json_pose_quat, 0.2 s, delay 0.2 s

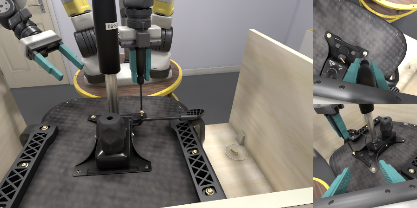R 434 -173 369, 47 68 -57, 82 -57 0, 74. L 494 43 357, 6 -4 -100, -21 98 -5, 27. Camera 1071 21 645, -82 10 -56, 13 99 -2
{"right": {"position": [0.434, -0.173, 0.369], "rotation": [0.215, -0.785, -0.410, -0.411], "gripper": 0.074}, "left": {"position": [0.494, 0.043, 0.357], "rotation": [0.029, -0.106, 0.994, -0.024], "gripper": 0.027}}

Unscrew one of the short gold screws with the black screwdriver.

{"left": {"position": [0.495, 0.042, 0.351], "rotation": [0.029, -0.090, 0.995, -0.021], "gripper": 0.000}}
